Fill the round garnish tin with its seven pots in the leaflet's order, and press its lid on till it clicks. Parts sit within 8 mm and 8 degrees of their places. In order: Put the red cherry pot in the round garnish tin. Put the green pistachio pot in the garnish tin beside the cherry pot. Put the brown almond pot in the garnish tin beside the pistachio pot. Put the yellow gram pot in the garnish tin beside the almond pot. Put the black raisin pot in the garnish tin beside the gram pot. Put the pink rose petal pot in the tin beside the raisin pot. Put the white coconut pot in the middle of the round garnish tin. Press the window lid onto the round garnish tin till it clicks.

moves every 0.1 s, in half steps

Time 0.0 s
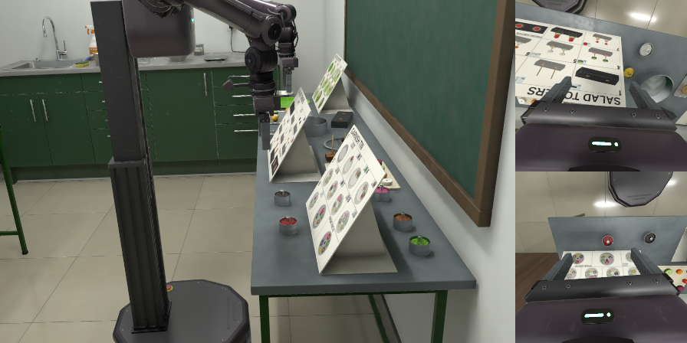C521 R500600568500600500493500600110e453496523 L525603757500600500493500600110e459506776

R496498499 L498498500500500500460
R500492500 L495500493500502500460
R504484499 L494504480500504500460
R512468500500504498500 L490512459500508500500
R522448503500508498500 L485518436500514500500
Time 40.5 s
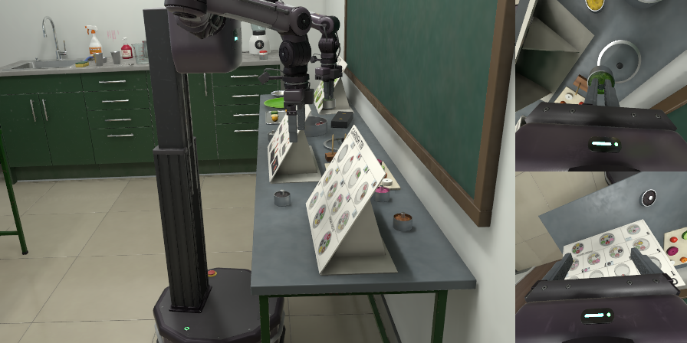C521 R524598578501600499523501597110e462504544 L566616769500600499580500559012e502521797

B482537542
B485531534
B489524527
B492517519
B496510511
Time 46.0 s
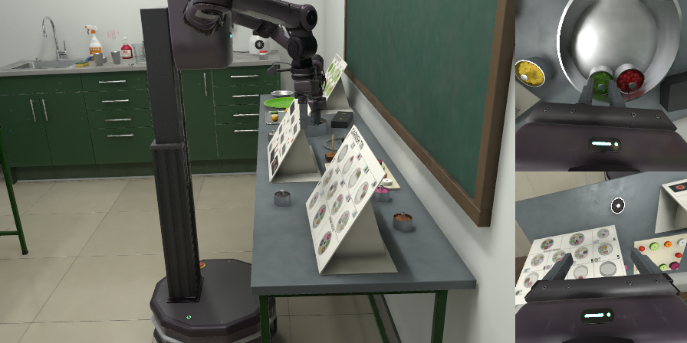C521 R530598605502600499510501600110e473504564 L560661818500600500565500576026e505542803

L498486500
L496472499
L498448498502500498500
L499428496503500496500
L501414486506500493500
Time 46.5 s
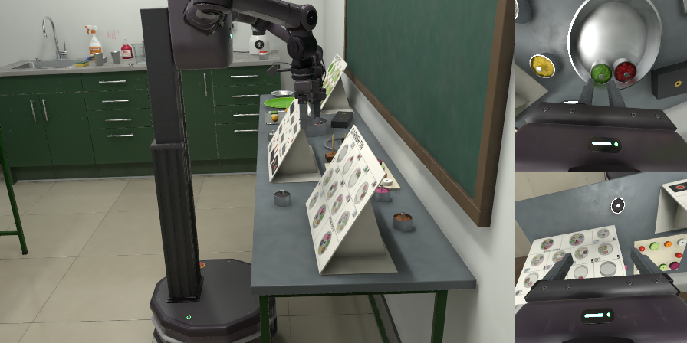C521 R530598605502600499510501600110e473504564 L560648817502600502565498576026e500535809

L503406476508500489503
L505404468509502486500
L507406467510502482500
L507406467512500482500
L505406466514500482500
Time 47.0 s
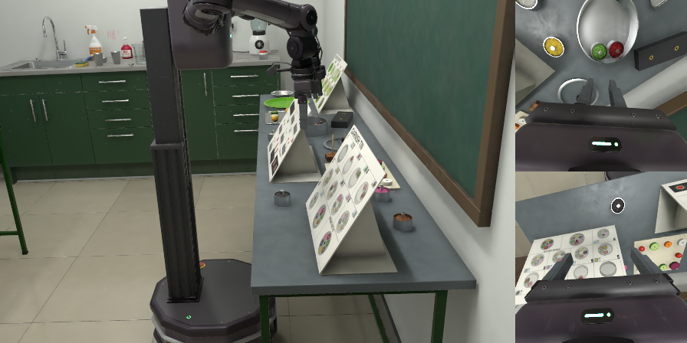C521 R530598605502600499510501600110e473504564 L562622808518598512564479574029e486524818

L505404466514502482500e473476513
L505406466512502482500e480478510
L505414468512502484500e487484503
L501426474509502486500
L502448482506500489500
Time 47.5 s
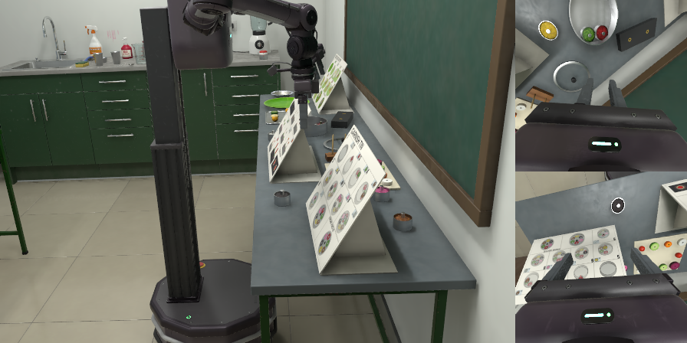C521 R530598605502600499510501600110e473504564 L564598800533592522560461570029e478520821

L500470490503500495500
L499486496502500498500
L498496500
hold
hold
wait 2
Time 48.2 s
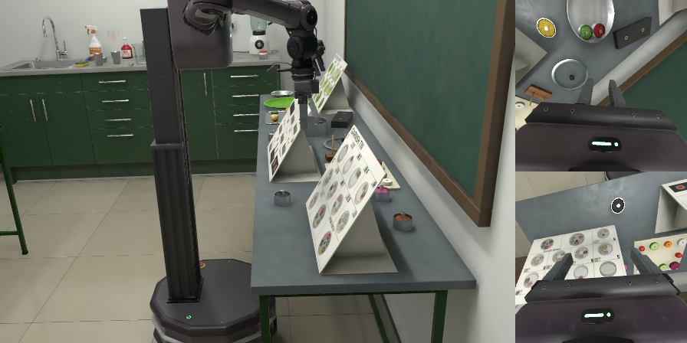C521 R530598605502600499510501600110e473504564 L564596799534591524560459569029e479519821

hold
hold
L498500500
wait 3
B501498498
B502493493
B504485484
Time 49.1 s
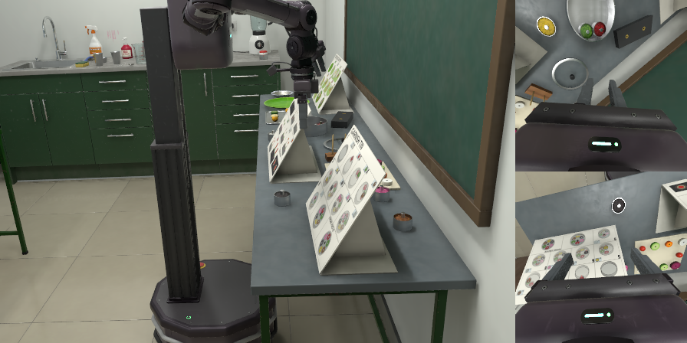C521 R529598605502600499510501599110e472504563 L565596798534591523560460569029e480519819

B506477476
B508469468
B509463461
B511457454
B512451449
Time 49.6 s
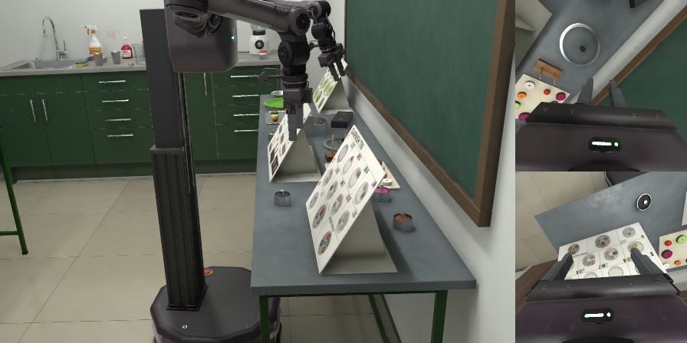C521 R521598574501600499524501597110e458504541 L583596761537591518569460560029e501519795

B513446444
B513443440
B513440437
B514438435
B514436433
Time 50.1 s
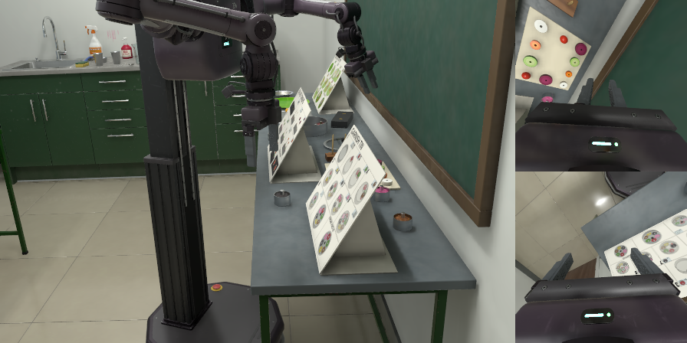C521 R499598531501600499544501590110e428504509 L599596701540591510580460544029e528519745

B514436433
B514437434
B513440436
B513442439
B513446443
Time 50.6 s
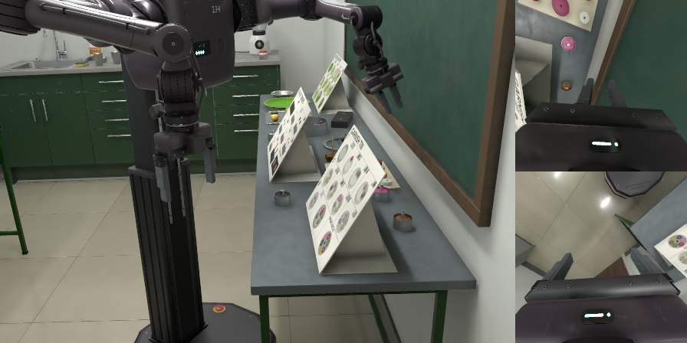C521 R457598482501600499567500574110e387504483 L600596617542591499589459520029e544519686

B512451448
B510456453
B509462460
B508469467
B507476475
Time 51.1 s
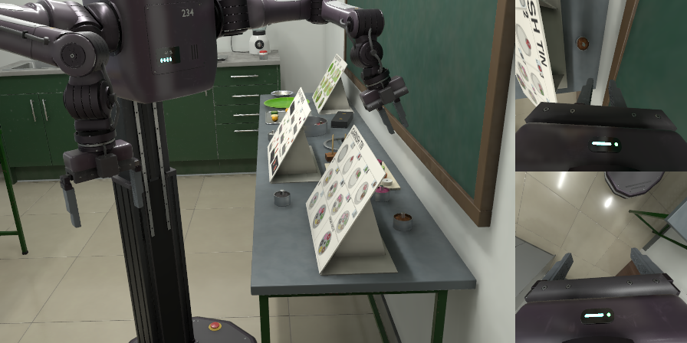C521 R425598458501600499579500562110e356504471 L589596567541591492591459505029e546519645

B505483482
B502491490
hold
hold
hold
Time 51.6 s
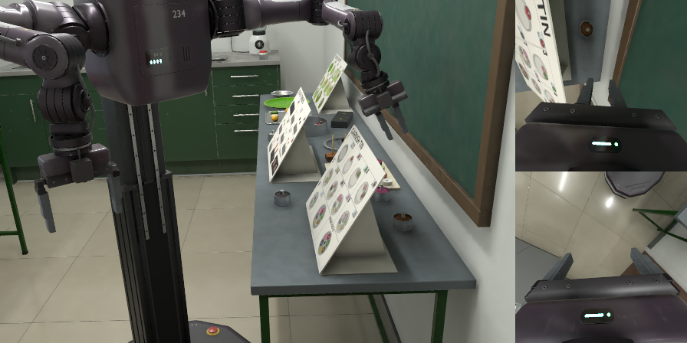C521 R418598455501600498581501559110e350504470 L586596558540591490591459502029e545519636

hold
hold
hold
hold
hold
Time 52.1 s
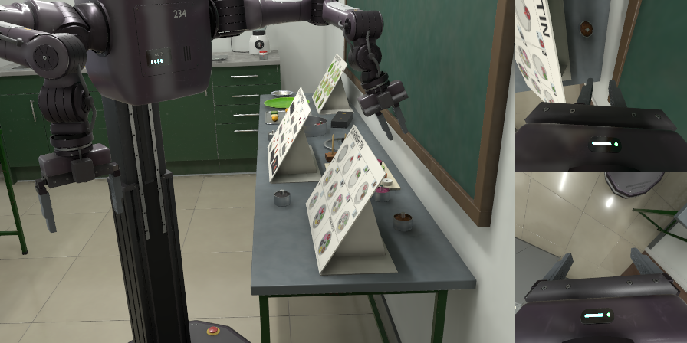C521 R418598454500600498581501559110e350504470 L586596557540591490591459501029e545519636

hold
hold
L503508505501500504500
L510522510502500509500
L519542518503500515500
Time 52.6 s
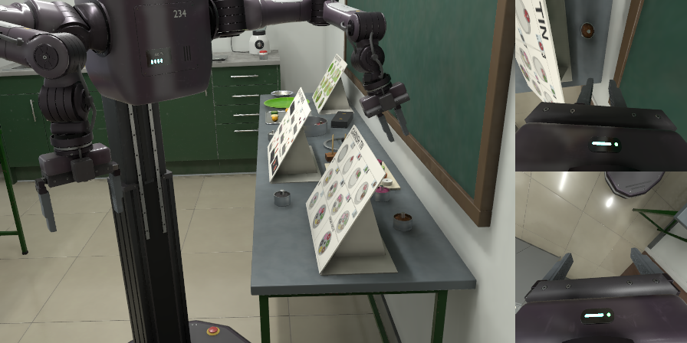C521 R418598455501600498581501559110e350504470 L587598559537592491593463501029e546519636

L527558526504500519500
L532572533505500524500
L533582536507502526500
L527588536506502522500
L517590534504500519500
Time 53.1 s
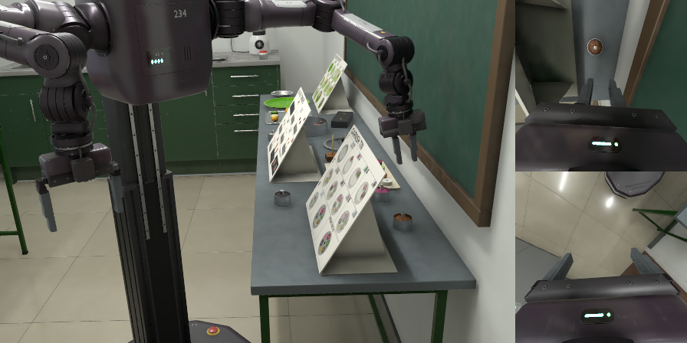C521 R419598455500600498581501559110e350504470 L596620567516599496599484499029e548523628

L507590534503500517500
L501590533503500515500e509526455
L498584530504500511500
L499572522502500509500
L496552518501498506500
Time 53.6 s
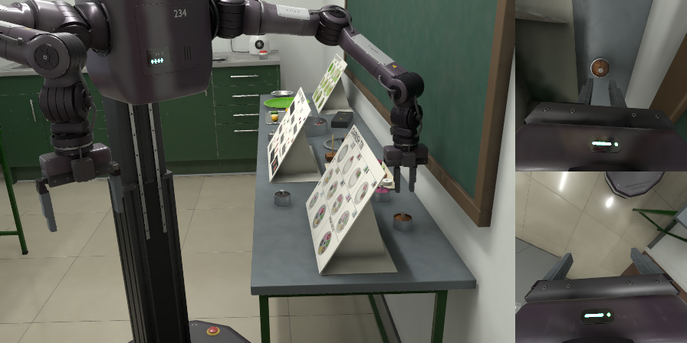C521 R419598455501600498581501559110e350504470 L597644575502600500600498499029e551532618

L496528511501500504500
L497510505
hold
L498498502
hold
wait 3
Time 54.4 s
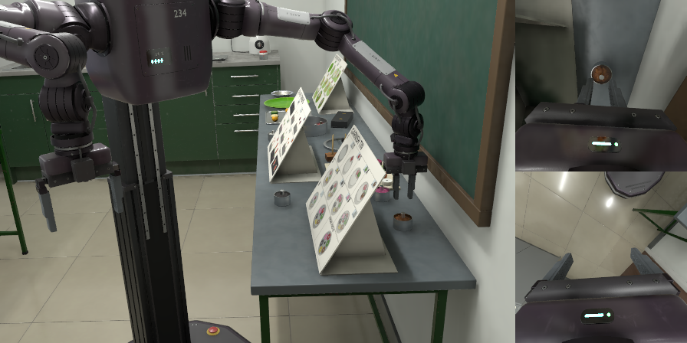C521 R419598455500600498581501559110e350504470 L597648577500600500600500499029e551534615

L498498500
hold
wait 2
L500510498
L501524496
L499542496
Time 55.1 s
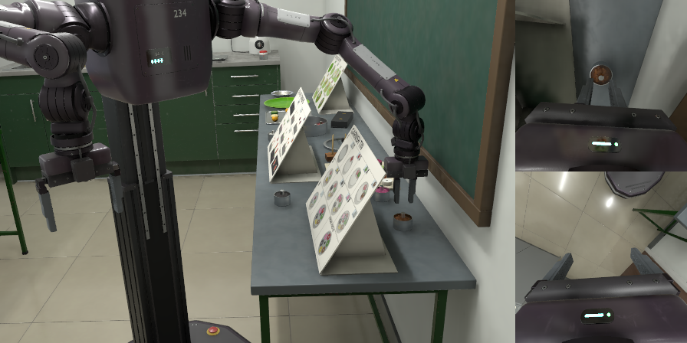C521 R418598455500600498581501559110e350504470 L597651576500600500600500499029e551536613

L500554498
L498548498498500500500
L498530500
L498512502
hold
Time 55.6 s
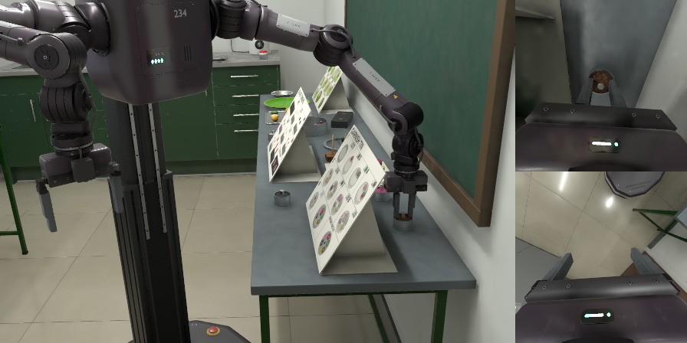C521 R419598455500600498581501559110e350504470 L598662575500600499600500499029e549543607

hold
L498498502500500500478
hold
hold
hold
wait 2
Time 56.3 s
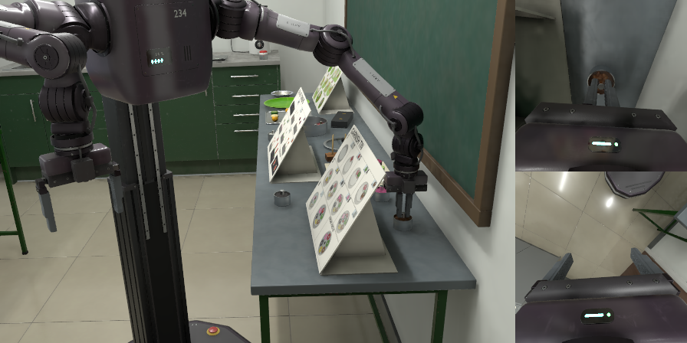C521 R419598455500600498581501559110e350504470 L597662575500600499600500499012e549543607

L500496502
L500484502
L498470502
L498446502
L497420504
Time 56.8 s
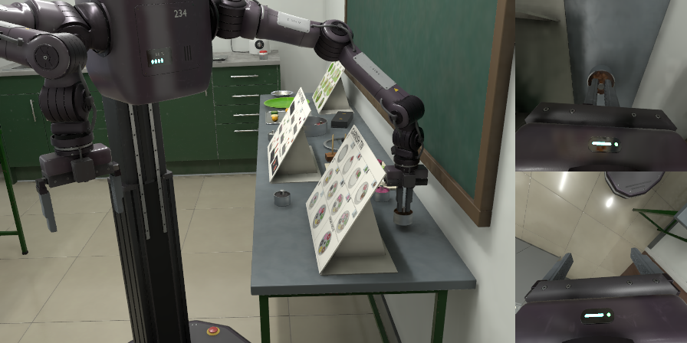C521 R419598454500600498581501559110e350504470 L598656575500600499600500499012e550539611

L493406515e507444546
L490402527
L485406542500502500500
L484410550
L486418548500506500500
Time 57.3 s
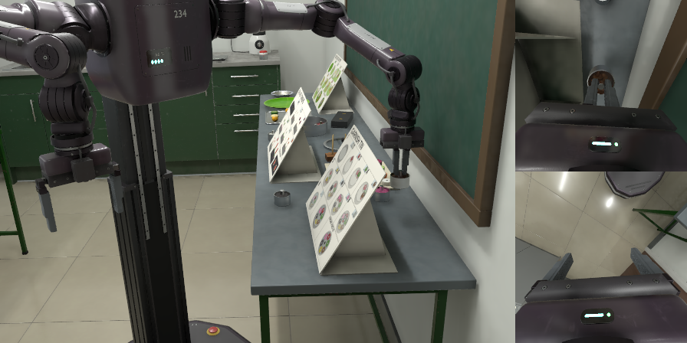C521 R419598455500600498581501559110e350504470 L595630584501600499600499498012e548525630

L487426542502510502500
L490446529502508502500
L493468515500506500500
L496484507
hold
